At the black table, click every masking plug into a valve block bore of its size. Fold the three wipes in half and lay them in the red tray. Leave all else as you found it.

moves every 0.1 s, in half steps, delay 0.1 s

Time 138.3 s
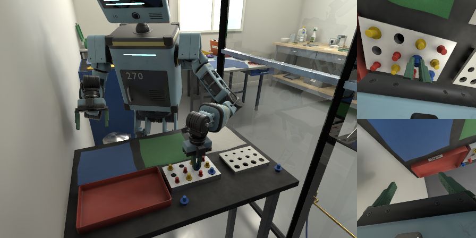C527 R410611447512574434598500518110e378627529 L521648423500600500594500535013e567601484

L500516500
L500518500
L501522498
L501524498
L501526498
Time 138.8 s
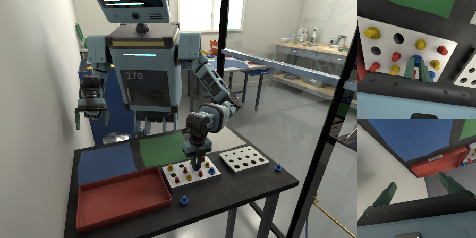C527 R410611448512574434598500518110e378627529 L521648423500600500594500535013e567601484

L500528500
L500532500
L501534498
R501502496 L501502496
L501496498
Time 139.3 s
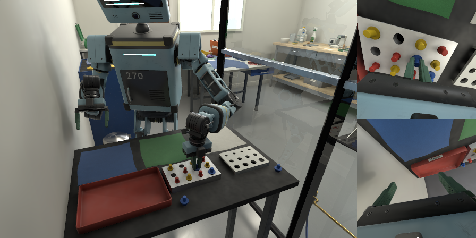C527 R410611448512574434598500518110e378627529 L521649423500600500594500535013e567602484

hold
hold
hold
hold
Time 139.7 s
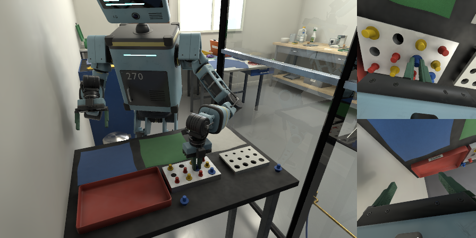C527 R410611447512574434598500518110e378627529 L521649423500600500594500535013e567602484

L500500500
hold
hold
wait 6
L500500500500500500511
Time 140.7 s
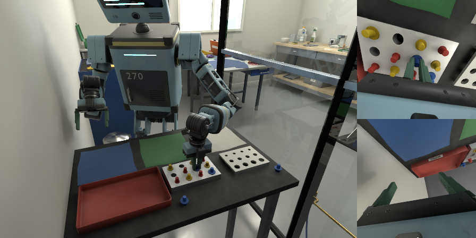C527 R410611447512574434598500518110e378627529 L521649423500600500594500535013e567602484

hold
hold
hold
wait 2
L500482500
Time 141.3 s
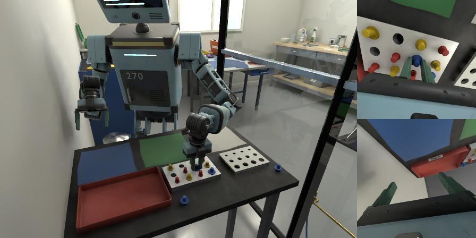C527 R410611447512574434598500518110e378627529 L521649423500600500594500535024e567602484

L504462501
L517458500498500499500
L532466502
L549480502
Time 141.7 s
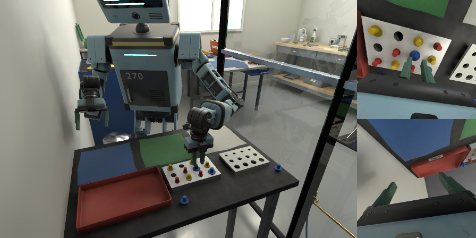C527 R410611447512574434598500518110e378627529 L524642423500600500594500535024e569600484

L564492502
L571500502
L577500501
L580498503
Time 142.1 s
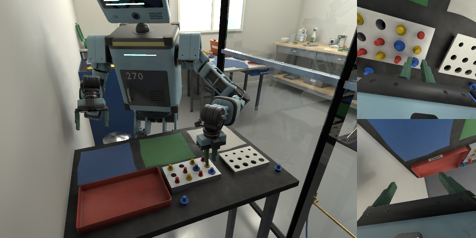C527 R410611447512574434598500518110e378627529 L538641424500600500594500535024e577596488

L583498503
L585500502
L588500502
L590500503
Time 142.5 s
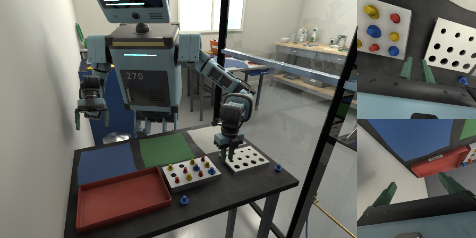C527 R410611447512574434598500518110e378627529 L556641424500600500594500535024e585590494

L590500503
L587500503
L587500503500500500500
L585500502
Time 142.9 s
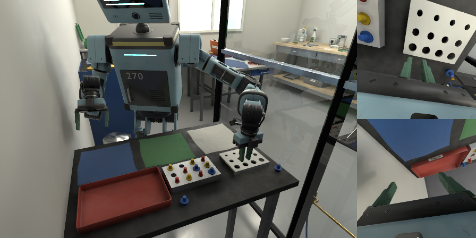C527 R410611447512574434598500518110e378627529 L575641425500600500594500535024e592584500

L583500503
L581500502500500500500
L578500502
L574500502
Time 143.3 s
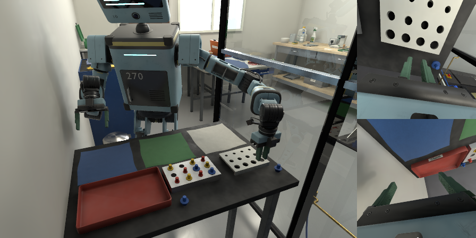C527 R410611447512574434598500518110e378627529 L593641426500600500594500535024e595579502

L567502502
L559506502
L552512502
L538522501500500500500
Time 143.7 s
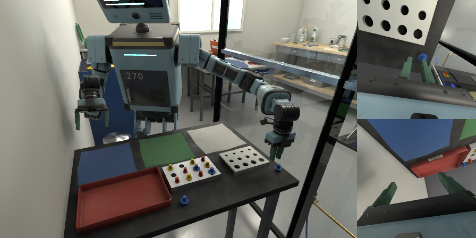C527 R410611447512574434598500518110e378627529 L607641426500600500594500535024e595577502

L521528502
L507520500
L503508499
hold
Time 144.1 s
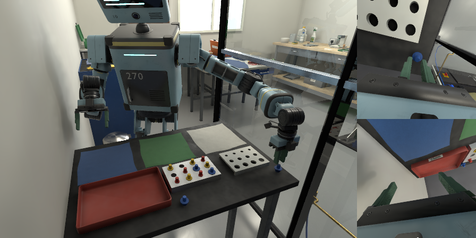C527 R410611447512574434598500518110e378627529 L611646426500600500594500535024e594579501

L500500500
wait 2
L502508501
L504516501
L504524501
L503528499
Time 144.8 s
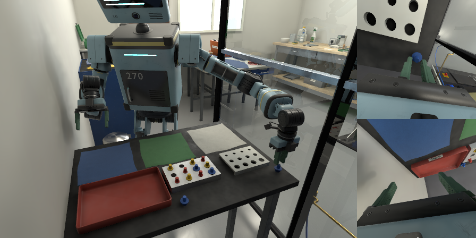C527 R410611447512574434598500518110e378627529 L612647426500600500594500535024e594580500

L500526500
L500520500
L500512500
hold
